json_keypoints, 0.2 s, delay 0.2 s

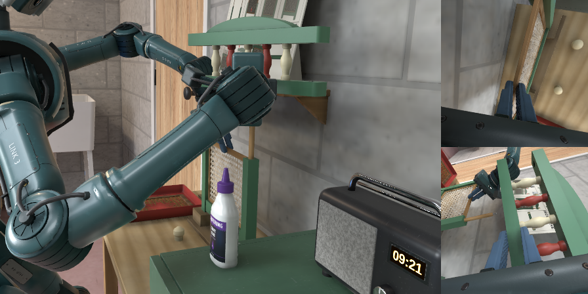R 446 -346 455, 47 88 1, -2 0 100, 22. L 541 -37 275, 36 -3 -93, -93 0 -36, 7. Base. Camera 107 -1023 499, 38 90 -20, 92 -38 3
{"right": {"points": [390.1, -452.4, 454.2, 446.5, -346.2, 434.6, 445.6, -346.2, 476.1]}, "left": {"points": [498.2, -34.1, 387.2, 528.2, -37.5, 270.2, 553.7, -37.5, 279.9]}, "base": [0.0, 0.0, 0.000]}

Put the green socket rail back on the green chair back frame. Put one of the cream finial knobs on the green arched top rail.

{"right": {"points": [390.0, -452.2, 454.4, 446.2, -346.0, 446.1, 445.7, -346.1, 466.2]}, "left": {"points": [497.3, -34.2, 386.5, 517.3, -37.6, 265.6, 564.2, -37.6, 283.8]}, "base": [0.0, 0.1, 0.000]}
